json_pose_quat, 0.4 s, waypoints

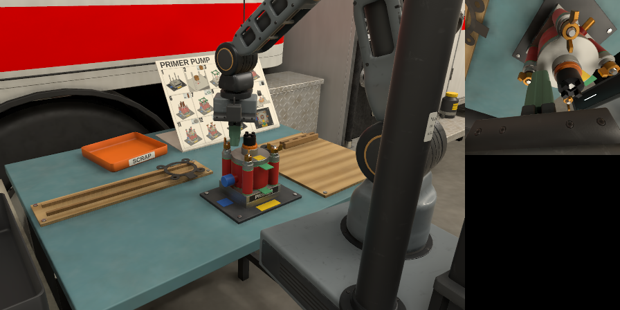R 419 111 144, 1 0 -100, -58 -81 -1, 0. Base. Camera -316 538 466, 80 -46 -39, -49 -87 1
{"arm": {"position": [0.419, 0.111, 0.144], "rotation": [0.002, -0.953, 0.304, -0.002], "gripper": 0.000}, "base": [0.000, 0.000, 0.000]}

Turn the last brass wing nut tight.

{"arm": {"position": [0.417, 0.149, 0.144], "rotation": [0.001, -0.953, 0.301, -0.001]}}
